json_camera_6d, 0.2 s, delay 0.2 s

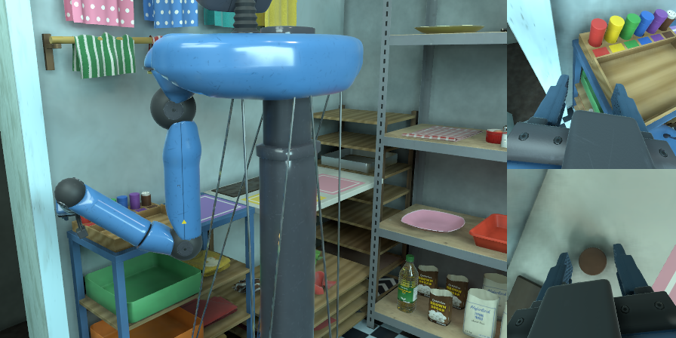R 211 5 2338, 9 72 69, 99 3 -16, 58. L -515 132 1419, -24 32 92, 96 -8 28, 60. Base. Camera 1323, -1 -97 -24
{"right": {"position": [0.211, 0.005, 2.338], "rotation": [0.134, -0.691, 0.711, 0.987, 0.029, -0.158], "gripper": 0.058}, "left": {"position": [-0.515, 0.132, 1.419], "rotation": [-0.161, -0.943, 0.291, 0.958, -0.078, 0.276], "gripper": 0.060}, "base": [0.000, 0.000, 0.000]}

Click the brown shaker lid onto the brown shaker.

{"right": {"position": [0.211, 0.005, 2.338], "rotation": [0.135, -0.695, 0.707, 0.987, 0.032, -0.157], "gripper": 0.018}, "left": {"position": [-0.516, 0.132, 1.419], "rotation": [-0.161, -0.943, 0.291, 0.958, -0.078, 0.276], "gripper": 0.060}, "base": [0.000, 0.000, 0.000]}
